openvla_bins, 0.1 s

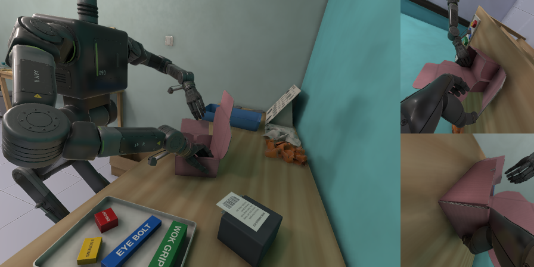R 21 137 728, 63 74 22, 2 -30 95, 4, tips 13 38 122, 21 57 123, 4 58 125, -12 58 121, -27 58 109. L -12 -88 983, 41 88 25, 1 -28 96, 52, tips 15 -14 124, 21 -80 125, 4 -80 125, -13 -81 122, -27 -82 110. Base. Camera 423, 12 -92 -37

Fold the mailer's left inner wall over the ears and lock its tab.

128 128 128 128 128 128 0 128 128 128 128 128 128 128 128 128 128 128 128 128 128 128 130 123 139 123 129 127 139 128 128 128 128 128 128 128 128 128 128 128 128 128 128 128 128 128 128
